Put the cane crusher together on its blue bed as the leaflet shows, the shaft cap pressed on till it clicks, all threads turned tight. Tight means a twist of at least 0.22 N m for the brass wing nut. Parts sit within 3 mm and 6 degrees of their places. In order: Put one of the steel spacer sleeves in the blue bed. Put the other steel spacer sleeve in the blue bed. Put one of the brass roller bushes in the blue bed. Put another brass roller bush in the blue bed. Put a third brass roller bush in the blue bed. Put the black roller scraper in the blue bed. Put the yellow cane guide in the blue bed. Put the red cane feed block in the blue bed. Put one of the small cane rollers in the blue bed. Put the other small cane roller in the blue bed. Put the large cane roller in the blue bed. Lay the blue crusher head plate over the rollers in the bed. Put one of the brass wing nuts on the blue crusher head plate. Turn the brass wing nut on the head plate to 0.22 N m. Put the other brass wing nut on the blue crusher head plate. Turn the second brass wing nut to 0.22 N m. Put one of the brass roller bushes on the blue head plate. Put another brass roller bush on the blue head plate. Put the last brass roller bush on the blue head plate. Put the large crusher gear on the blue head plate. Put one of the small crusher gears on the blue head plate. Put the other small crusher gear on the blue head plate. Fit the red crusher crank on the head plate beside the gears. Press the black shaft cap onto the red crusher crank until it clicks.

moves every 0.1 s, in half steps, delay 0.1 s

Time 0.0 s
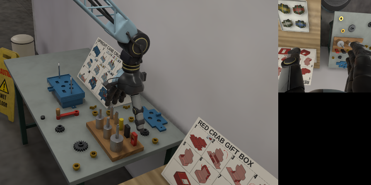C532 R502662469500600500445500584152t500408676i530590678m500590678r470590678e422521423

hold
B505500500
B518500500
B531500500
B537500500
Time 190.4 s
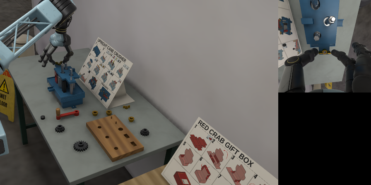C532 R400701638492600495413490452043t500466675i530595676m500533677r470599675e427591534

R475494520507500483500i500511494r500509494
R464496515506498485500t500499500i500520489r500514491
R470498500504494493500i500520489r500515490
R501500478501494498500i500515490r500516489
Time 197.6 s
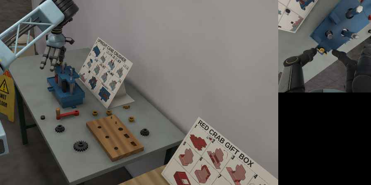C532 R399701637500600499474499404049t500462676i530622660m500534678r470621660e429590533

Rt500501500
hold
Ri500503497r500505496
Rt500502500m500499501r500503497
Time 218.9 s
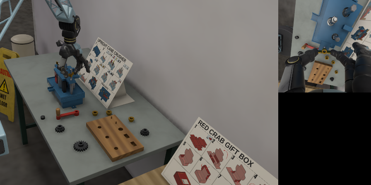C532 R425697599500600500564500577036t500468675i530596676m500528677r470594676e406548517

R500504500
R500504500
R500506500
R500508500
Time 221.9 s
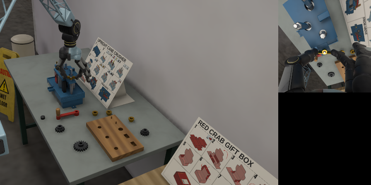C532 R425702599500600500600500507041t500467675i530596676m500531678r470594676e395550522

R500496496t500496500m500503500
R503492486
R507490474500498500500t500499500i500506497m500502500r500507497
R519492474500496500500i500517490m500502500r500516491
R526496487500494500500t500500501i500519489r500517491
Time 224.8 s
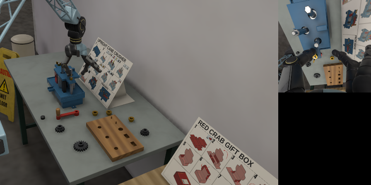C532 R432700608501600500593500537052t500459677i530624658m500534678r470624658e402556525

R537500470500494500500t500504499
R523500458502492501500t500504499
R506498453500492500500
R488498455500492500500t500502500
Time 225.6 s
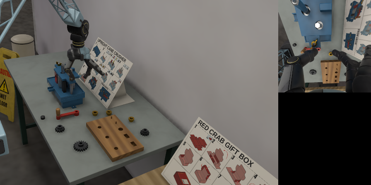C532 R435700597500600500589500546045t500466675i530624658m500534678r470624658e405550519

R459500532498494499500t500496501
R474500543498494499500t500496501
R493500551500492500500t500496500
R511500550500492500500t500498500
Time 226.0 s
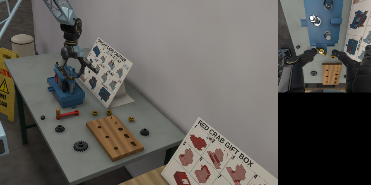C532 R426701602501600500587500550048t500463676i530624658m500534678r470624658e401551521

R531500540502494501500
R543500526502494501500
R548500508502494501500t500503500
R546500491500492500500
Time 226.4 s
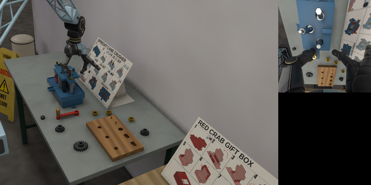C532 R431701610500600500584500554052t500459676i530624658m500534678r470624658e404557525

R538500473500492500500t500504499
R527498460500492500500t500504499
R507498451500494500500
R488500452500494500500t500502500
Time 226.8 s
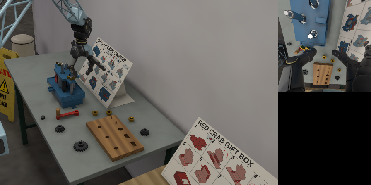C532 R438701606500600500581500559048t500463676i530624658m500534678r470624658e409556522

R469500465500492500500
R459502475500492500500t500499501
R451500494500492500500t500497501
R449500510500494500500t500496501
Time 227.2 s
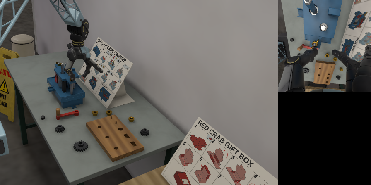C532 R434701598500600500578500563044t500467675i530624658m500534678r470624658e408551519

R458500531498494499500t500495501
R471502544498494499500
R490502552500492500500t500497500
R508500548502492501500
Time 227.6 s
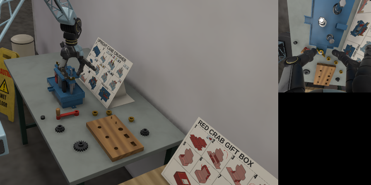C532 R426701603501600500575500566049t500462676i530624658m500534678r470624658e403552521

R526498540502494501500
R540498527500494500500t500502499
R547500510500494500500t500503499
R548500492500492500500t500504499
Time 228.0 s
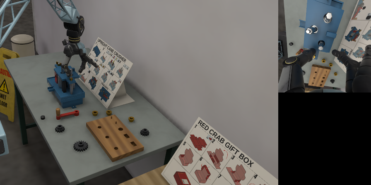C532 R429701611500600500571500570052t500459676i530624658m500534678r470624658e406558525

R540500474503492499500
R527498460501492498500t500504500
R508498452500494500500
R489500453500494500500
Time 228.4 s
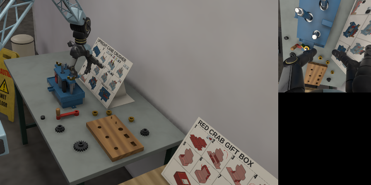C532 R437701608500600500568500574048t500463675i530624658m500534678r470624658e411557522

R471502461500492500500
R457500474500492500500t500498501
R453500494t500497501
R457500511t500496501
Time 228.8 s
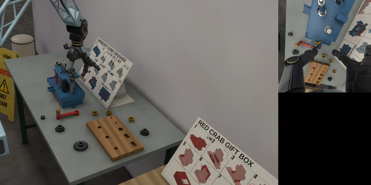C532 R433701600500600501564499577045t500466675i530624658m500534678r470624658e409552519

R473500512t500496500
R485500506t500496500
R491500491
R490500481
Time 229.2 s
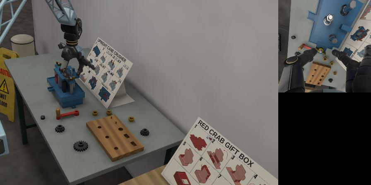C532 R427701601501600500563500577049t500462676i530624658m500534678r470624658e406551520

R493500484t500501500
R498500492r500501499
Ri500501499
hold
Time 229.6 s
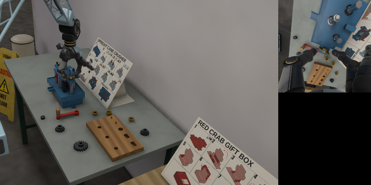C532 R425701598500600500564499577050t500462676i530624658m500534678r470624658e405550518

R500498500
Rr500502498
hold
R503498499
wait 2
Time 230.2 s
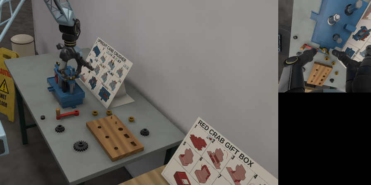C532 R425701598500600500564500577049t500462676i530625657m500534678r470623659e405550518

Rr500503497
hold
R498504499t500504500m500497501r500502498
R497510501t500505500m500496501
R496510503t500505500m500496500
R499506502t500505500m500495500
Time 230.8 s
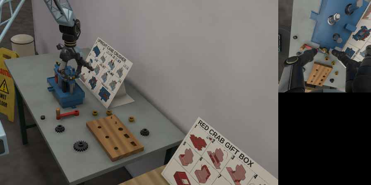C532 R425702598500600500564500577045t500465676i530625657m500533678r470622659e406550519

Rt500505500m500494500
Rt500505500
Rt500505500m500495500
Rt500505500m500494500
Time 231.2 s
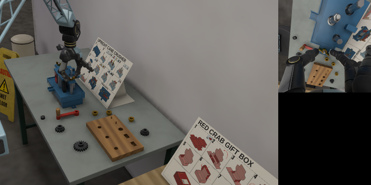C532 R425703599500600500564500577034t500470676i530625657m500527678r470622660e406551519

Rt500505500m500494500
Rt500505500m500494500
Rt500499500m500494500
Rt500504499i500499501m500493498
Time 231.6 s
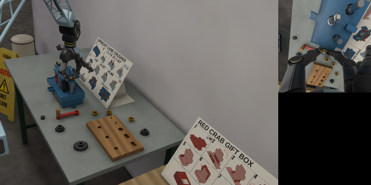C532 R425703599500600500564500577023t500474676i530625657m500521678r470622660e405551519

Rt500513495i500494505m500481492r500499500
Rt500522491i500493506m500470485r500496503
Rt500523490i500492506m500469484r500493506
R498498499499518502500t500521491i500492506m500470484r500494505
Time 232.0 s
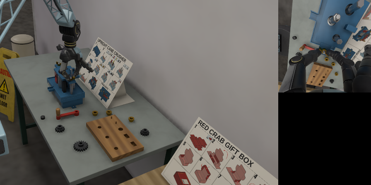C532 R425703599500600500563500577012t500480674i530621660m500514676r470618663e406551519

R498498499500548500500t500520492i500492506r500495503
R498498499500564500500t500517493i500492505m500473487r500495503
R498498499500564500500t500518493i500492505m500472486r500497502
R497500501500556500500t500519492i500492505m500470484
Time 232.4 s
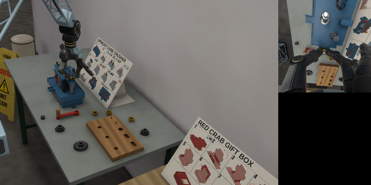C532 R425703598500600500582500558010t500481674i530611667m500514676r470607671e402550520

R499500502500550500500i500492505
R497500501500544500500i500492505
R499500502500542500500i500491504
R499498502498542499500
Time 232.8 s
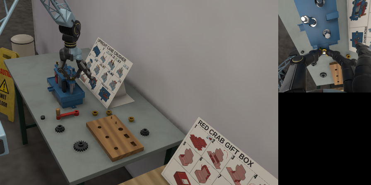C532 R425703598500600500597500525010t500482674i530602673m500514676r470605672e397551522

R499498502500544500500
R499500502500544500500
R499498502500544500500
R499498502500538500500
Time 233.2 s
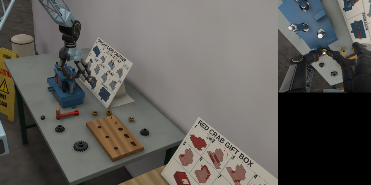C532 R425703598500600499600500496010t500481674i530595676m500514676r470605672e393551523

R499498502500526500500
R499498502500518500500
R500500500500496500500
hold
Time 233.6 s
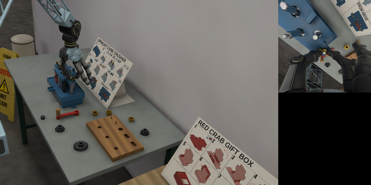C532 R425703598500600499597500477010t500481674i530595676m500514676r470605672e390552524

hold
hold
hold
R500500500500506500500
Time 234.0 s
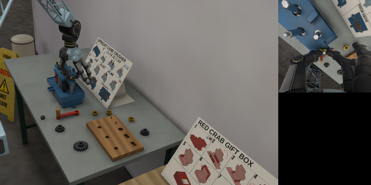C532 R425703598500600499598500481009t500482674i530595675m500514676r470605672e391551524

R500500500500512500500
hold
R500500500500506500500
hold
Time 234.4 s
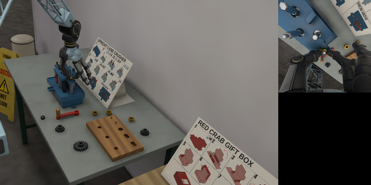C532 R425703598500600499597500477010t500482674i530595675m500514676r470605672e390551524

hold
R500498500t500514494i500499501m500476489r500502499
Rt500505498i500500501m500492497r500501500
Rt500499500i500500499m500501500
R500500500i500500499
Rt500499500
R500498500t500499500i500501500m500500499
Rt500497500i500502499m500503500r500502499
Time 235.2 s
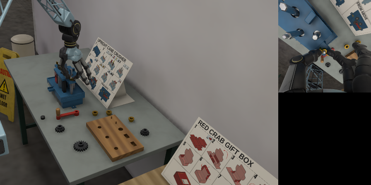C532 R425702598500600499597500476014t500480675i530595675m500517677r470605672e390551524

R501492498t500492500i500510496m500509500r500507495
R501470498t500486501i500519490m500514501r500512491
R501450498t500481500i500518490m500517500r500512491
R498460499t500485501i500516489m500514501r500511492
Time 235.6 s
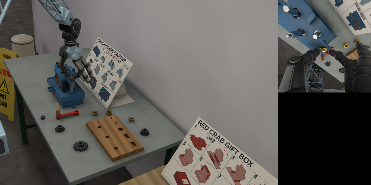C532 R425699598500600499597500476033t500471675i530608669m500527678r470613667e390550523

R500484500i500512491r500509493
R500500500t500497500i500509493r500506495
Ri500505495
Ri500502498r500502498
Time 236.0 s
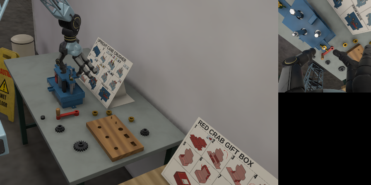C532 R425695598500600499597500475056t500459676i530623658m500538678r470623659e389547521

R500500500
Ri500505496
R500502500r500503498
Ri500503497
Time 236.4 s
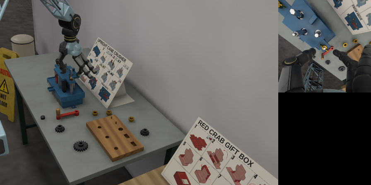C532 R425695598500600499597500475055t500459676i530623658m500538678r470622659e389548521

Rr500502498
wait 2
Rt500497502m500503501
Rt500485505m500516504
Rt500466505m500531504
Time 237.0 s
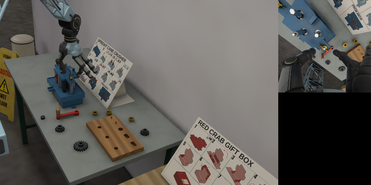C532 R425695598500600499597500475058t500458676i530625657m500540679r470625657e389548521

Rt500454500m500544500
Rt500461496m500535497
Rm500524495
Rt500489496
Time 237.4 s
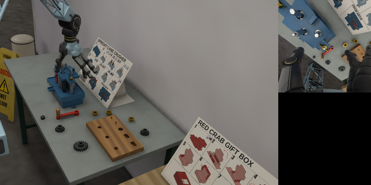C532 R425695598500600499597500475146t500414679i530625657m500584680r470625657e389548521

Rt500495498
hold
R500488500t500502499m500497500
R500470500t500506500m500493500
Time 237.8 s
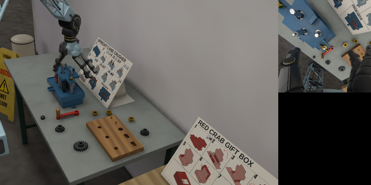C532 R425695598500600499597500475152t500408676i530625657m500590678r470625657e389548521

R499442497t500509500m500490500
R499414497t500510500m500490500
R520424493t500510500m500490500
R555470483t500508500m500489500
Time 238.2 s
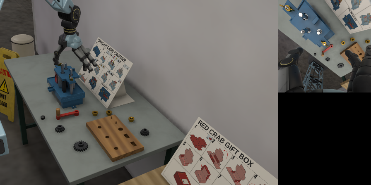C532 R425682598500600500597500476137t500418676i530625657m500578679r470625657e388542516

R583520473t500507499m500489499
R592544471t500506499m500489499
R590552470t500506500m500489500
R588556469t500507500m500489500
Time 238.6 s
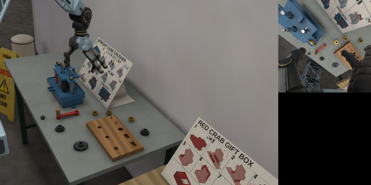C532 R441686593500600499597500476115t500427676i530625657m500565678r470625657e395543515

R587558470t500508500m500489500
R586558472t500509500m500489500
R584560471t500509500m500489499
R586560472503500499500t500509500m500488494
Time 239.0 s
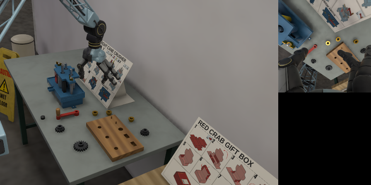C532 R459698587500600499597500476094t500435676i530625657m500552678r470625657e407550518

R585562470t500509500m500488488
R585560470t500510500m500489485
R584562471t500510500m500490488
R582562472t500509498m500496493
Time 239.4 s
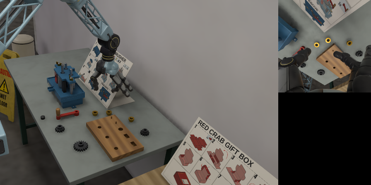C532 R476710581499600499597500476069t500445676i530625657m500536664r470625657e420559520

R582564472t500510493m500497497
R581564474t500511488
R581566474t500511484
R581566474t500510487m500499500
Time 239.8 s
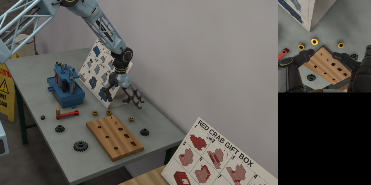C532 R493724576499600499597500476051t500458668i530625657m500532660r470625657e433570520

R576564474t500507497i500498502m500494498r500498502
R565560477t500496504i500500501m500499500r500500499
R548550483t500497500r500500499
R534540489t500501497r500501499
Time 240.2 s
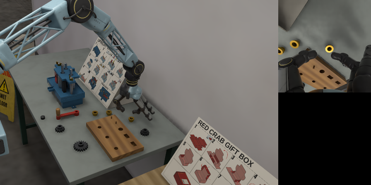C532 R508737571499600499597501476043t500464662i530625657m500529659r470623658e445584519

R519524495t500502498m500497499r500501500
R506512497t500507498i500497502m500489496r500497503
Rt500501499i500501499m500501500r500499501
Rt500501498m500500501r500499501
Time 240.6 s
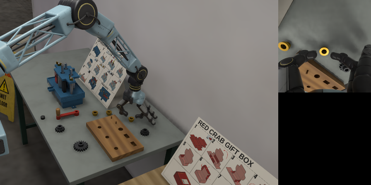C532 R511741570500600500597500476036t500466659i530621661m500525658r470623658e449589519

Rt500499500i500503497m500507503r500502498
R500506500t500501500i500504496m500500501
R500518500t500503499i500502498m500496499r500498501
R500522500t500503500i500505496m500499500r500501499
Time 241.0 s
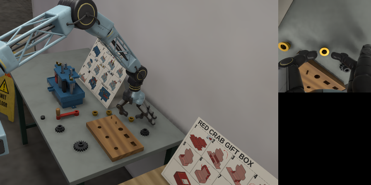C532 R511742570500600500597500476039t500466658i530620661m500529660r470624657e449589519

Rt500504499i500504496m500498499r500500501
Rt500502500i500505496m500502501r500502499
Ri500502498m500501501
hold
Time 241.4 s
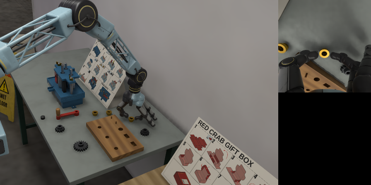C532 R511744570500600500597500476035t500470658i530624657m500528660r470625657e449592519

Rt500502500m500497500
R500502500t500506500m500493500
Rt500509500m500490500
Rt500510500m500495500
Rt500499500m500499500
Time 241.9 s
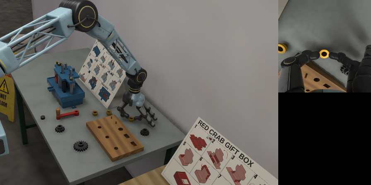C532 R511745571500600500597500476024t500475658i530624657m500522661r470625657e449592520

Rt500500498i500498501m500495497r500499501
Ri500494505m500494497r500496503
Rt500502498i500493506m500494498r500495504
Rr500496504
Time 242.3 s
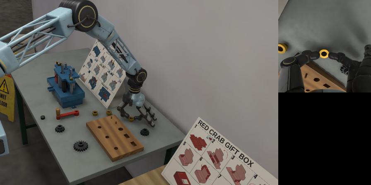C532 R511745570500600500597500476024t500474658i530621660m500521659r470622659e449592520

Rt500504498i500493505m500494498r500493506
Rt500505498i500493505m500493498r500492506
Ri500493505m500492498r500494504
Rt500506498i500493505m500492497
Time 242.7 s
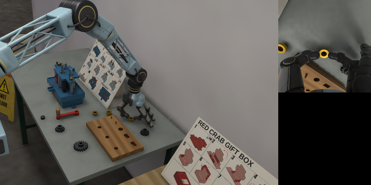C532 R511745570500600500597500476023t500474658i530613666m500520660r470614666e449592520

R500494500t500506497i500493504m500491496r500495503
R498480499t500507497m500490496r500492505
R498452499t500508496i500495503m500489495r500492505
R497422501501498498500i500495503m500488495r500492505
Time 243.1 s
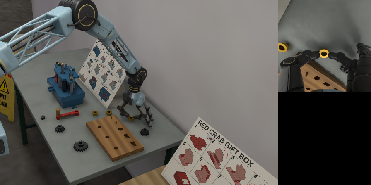C532 R511742570500600500597500476023t500474658i530605671m500520660r470608669e449590519

R492400502501494498500t500509496i500495503m500487494r500493504
R485390506500492500500i500494503m500486494r500494503
R479386509499486502500t500510495i500495502m500486493r500495502
R472388514499482502500i500495502r500495502
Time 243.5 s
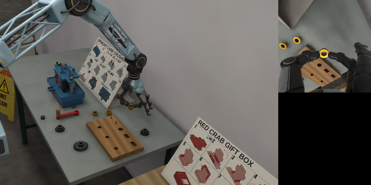C532 R509722571501600501598499480023t500474658i530599674m500520661r470600674e444576516

R461392517499476502500
R451396523497470501500
R442402527497462501500
R432410531499456502500
